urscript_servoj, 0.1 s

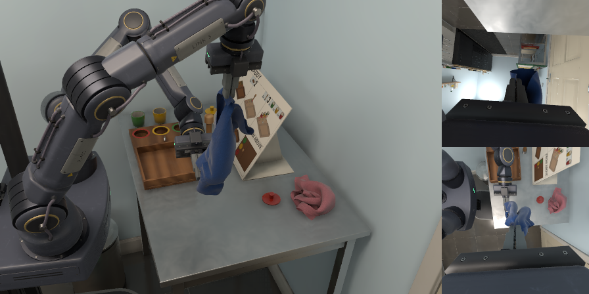R joints -14 31 16 45 -13 109 -73, 496 -111 474, -4 25 -97, 99 14 0, 2. L joints 21 47 37 111 45 30 -123, 437 -55 201, 3 -92 -39, 100 4 -1, 2. Torso joints 574. Base. Camera 323 -946 900, 15 81 -56, 98 -17 2
servoj([-0.2401, 0.5393, 0.2865, 0.7895, -0.2315, 1.9023, -1.2803]) # right
rq_move(250) # right
servoj([0.3593, 0.8170, 0.6468, 1.9300, 0.7800, 0.5150, -2.1403]) # left
rq_move(251) # left
set_torso([0.574])
set_base([0.000, 0.000, 0.0000])

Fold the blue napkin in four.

servoj([-0.1500, 0.5308, 0.2984, 0.7688, -0.1629, 1.9052, -1.3334]) # right
rq_move(255) # right
servoj([0.2284, 0.6079, 0.5233, 1.9057, 0.6787, 0.6200, -1.8932]) # left
rq_move(255) # left
set_base([0.000, 0.000, -0.0002])
